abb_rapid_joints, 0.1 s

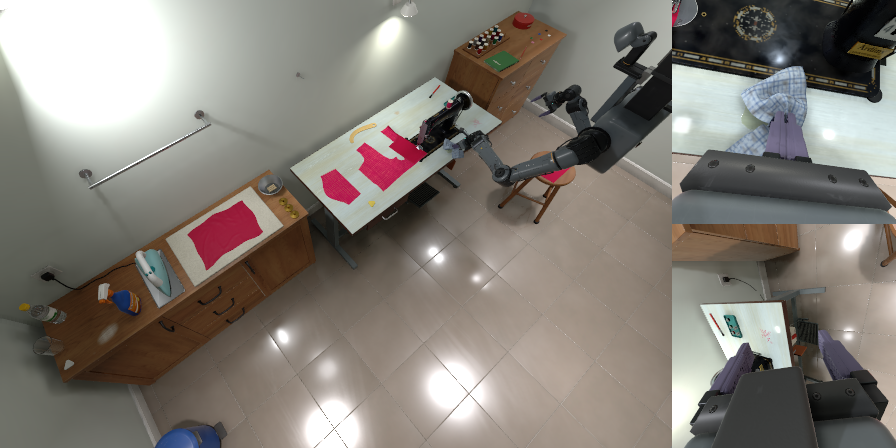R joints -9 -7 7 137 -9 -96 87, 430 -258 185, 53 0 -85, -85 -4 -53, 94. L joints 30 25 -47 75 -22 -52 -112, 627 174 -19, 57 0 -82, 0 -100 0, 3. Torso joints 460. Base. Camera -65 1656 1604, 39 -28 -88, -62 -78 -3
T_ROB_R: MoveAbsJ [-8.7,-7.4,7.1,137.5,-9.3,-96.3,86.6], vmax, fine, tool0;
T_ROB_R: g_MoveTo 94.0;
T_ROB_L: MoveAbsJ [30.3,24.5,-47.2,75.3,-21.6,-51.9,-112.0], vmax, fine, tool0;
T_ROB_L: g_MoveTo 3.2;
Set_torso [459.7];
Set_base [0.0,0.0,0.0];

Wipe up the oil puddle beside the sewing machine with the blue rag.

T_ROB_R: MoveAbsJ [-8.7,-7.5,7.1,137.6,-9.3,-96.3,86.5], vmax, fine, tool0;
T_ROB_L: MoveAbsJ [33.5,21.4,-47.8,68.9,-22.2,-49.8,-113.2], vmax, fine, tool0;
T_ROB_L: g_MoveTo 0.0;
